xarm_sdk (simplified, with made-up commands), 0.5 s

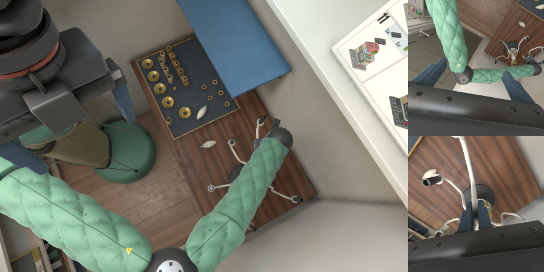R 881 -264 305, 3 3 -100, 99 -14 3, 10. L 464 -315 933, -6 -28 -96, 83 51 -20, 110. Base. Camera 601 -399 1215, 5 24 -97, 99 -11 2
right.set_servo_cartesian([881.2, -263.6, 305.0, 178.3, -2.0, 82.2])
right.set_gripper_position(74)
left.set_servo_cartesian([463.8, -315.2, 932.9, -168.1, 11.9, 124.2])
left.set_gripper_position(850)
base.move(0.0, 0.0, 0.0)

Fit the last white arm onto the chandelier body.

right.set_servo_cartesian([916.8, -326.8, 248.5, 180.2, -3.1, 41.2])
right.set_gripper_position(0)
left.set_servo_cartesian([464.2, -317.7, 932.2, -168.1, 11.8, 124.2])
